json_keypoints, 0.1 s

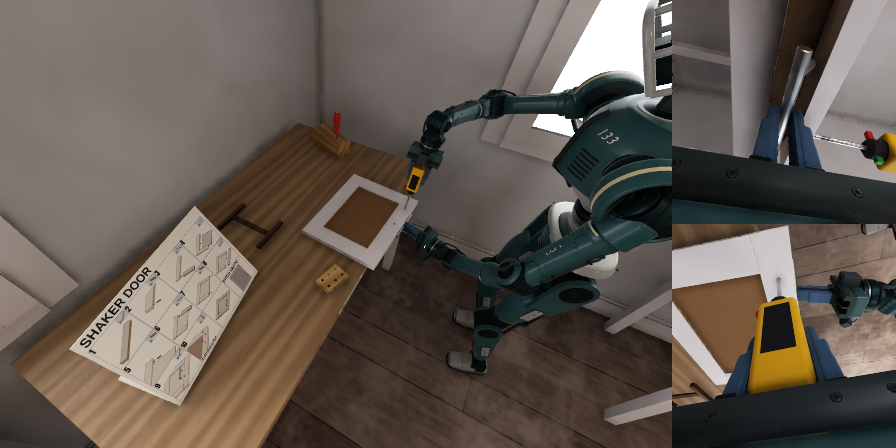R 506 -51 980, 11 21 -97, -98 18 -7, 42. L 495 -1 781, 90 -44 3, -3 0 100, 11. Base. Camera 509 856 1719, 20 -63 -75, -95 -32 2
{"right": {"points": [493.4, -75.3, 1097.0, 536.8, -56.1, 982.5, 476.1, -45.0, 978.1]}, "left": {"points": [387.6, 51.7, 777.4, 494.6, -1.4, 796.5, 495.6, -1.5, 765.5]}, "base": [0.0, 0.0, 0.000]}

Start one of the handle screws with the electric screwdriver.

{"right": {"points": [494.8, -76.2, 1080.0, 525.9, -54.9, 963.2, 474.9, -45.5, 962.8]}, "left": {"points": [391.4, 50.6, 776.8, 498.4, -2.7, 791.0, 499.2, -2.8, 770.6]}, "base": [0.2, -0.1, 0.000]}
